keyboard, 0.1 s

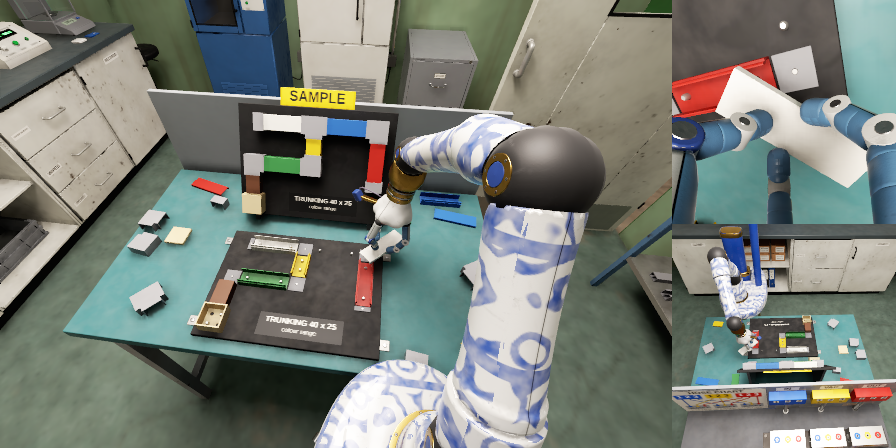R 113 609 462, -17 98 -13, 78 21 59, 29, tips 0 -18 143, 23 8 146, -24 9 146. Base. Camera 1553, 0 76 65, 100 0 0

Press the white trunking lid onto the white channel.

> a14 w2 q7 x15
